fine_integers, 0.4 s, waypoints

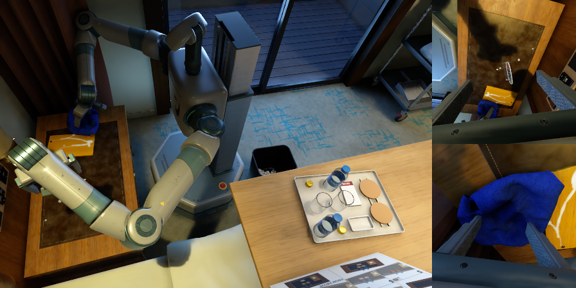R 556 -309 540, 31 -27 -91, 64 77 -1, 90. L 608 237 881, 7 -26 -96, 97 24 0, 128. Base. Camera 345 797 1769, -28 -49 -83, -92 37 9
55641,-30901,54028,9327,25712,-2086,8952,60844,23683,88088,17965,23026,-2387,12800,0,0,0

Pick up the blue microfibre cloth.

55961,-31393,51789,9342,25810,-1972,7944,60921,23358,88073,17867,23141,-2395,12800,1,-4,-9
